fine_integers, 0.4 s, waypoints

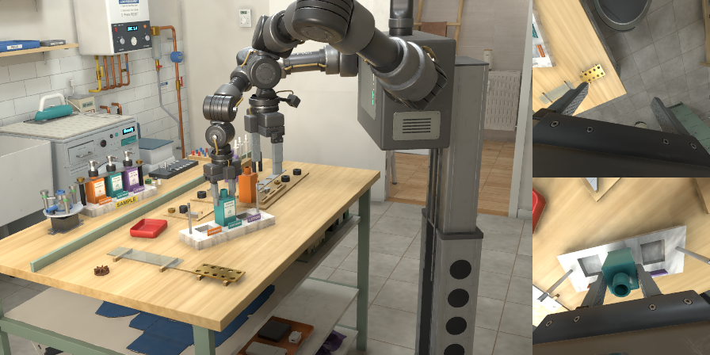R 551 -112 103, 0 0 -100, -78 -62 0, 50. L 421 291 335, 0 0 -100, -39 92 0, 110. Base. Camera 430 1583 709, -1 -95 -30, -100 2 -3
55113,-11246,10341,28271,-13660,-9,4971,42053,29075,33491,-6219,30768,0,11000,0,0,0

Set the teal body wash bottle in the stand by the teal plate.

55125,-11213,10014,28274,-13668,-2,4557,42038,29074,33497,-6219,30768,2,11000,-4,0,2
